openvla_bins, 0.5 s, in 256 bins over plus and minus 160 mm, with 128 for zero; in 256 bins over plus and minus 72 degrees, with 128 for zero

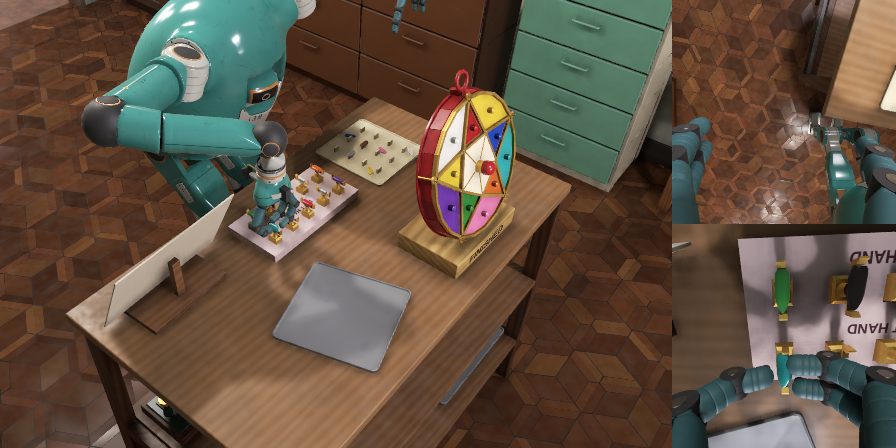R -133 9 1497, -2 73 68, 62 -52 58, 12, tips 0 -17 130, 12 10 126, -12 14 130. L 195 -565 1892, -1 73 68, -50 59 -64, 126, tips 0 75 145, 12 -74 147, -12 -74 147. Base. Camera 1090, 2 -73 -68

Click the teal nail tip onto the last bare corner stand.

128 129 128 128 128 128 39 128 128 128 128 133 131 128 129 128 128 128 128 128 128 128 255 128 128 128 128 128 128 128 128 128 128 128 128
